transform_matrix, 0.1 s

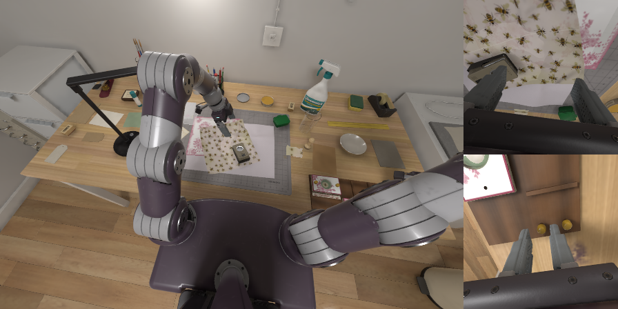R 265 -589 54, 0 0 -100, 100 -3 0, 28. L 499 79 92, 1 -35 -94, 100 -6 3, 94. Base. Camera 8 6 689, 49 6 -87, 13 -99 0
right matrix: 0.025 1.000 -0.003 0.265 1.000 -0.025 0.003 -0.589 0.003 -0.004 -1.000 0.054; gripper: 0.028
left matrix: 0.069 0.998 0.006 0.499 0.933 -0.063 -0.353 0.079 -0.352 0.030 -0.936 0.092; gripper: 0.094
base: 0.000 0.000 0.000

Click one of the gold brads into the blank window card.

right matrix: 0.025 1.000 -0.003 0.266 1.000 -0.025 0.002 -0.589 0.002 -0.003 -1.000 0.050
left matrix: 0.069 0.998 0.006 0.499 0.933 -0.063 -0.354 0.079 -0.352 0.030 -0.935 0.092
